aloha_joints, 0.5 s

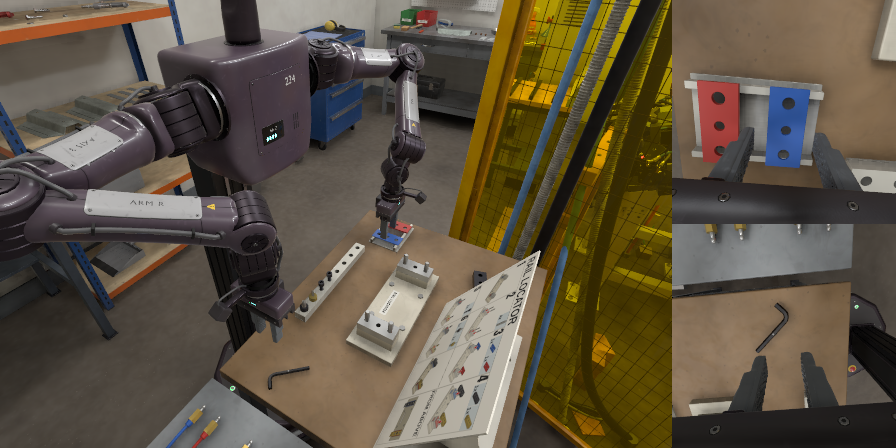R joints 109 77 -130 135 -71 -12 53, 300 -283 159, 0 1 -100, -100 -1 0, 32. L joints 77 67 -119 121 -56 -24 139, 301 267 48, 0 0 -100, 2 -100 0, 56. Torso joints 868. Base. Camera 658 -590 772, -43 67 -61, 84 54 0
[1.350, 1.171, -2.080, 2.116, -0.969, -0.427, 2.424, 0.51, 1.907, 1.347, -2.273, 2.356, -1.240, -0.204, 0.933, 0.29, 0.868, 0.000, 0.000, 0.000]

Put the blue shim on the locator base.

[1.300, 1.132, -2.089, 2.062, -0.911, -0.443, 2.399, 0.51, 1.907, 1.347, -2.273, 2.356, -1.240, -0.204, 0.933, 0.29, 0.868, 0.000, 0.000, 0.000]
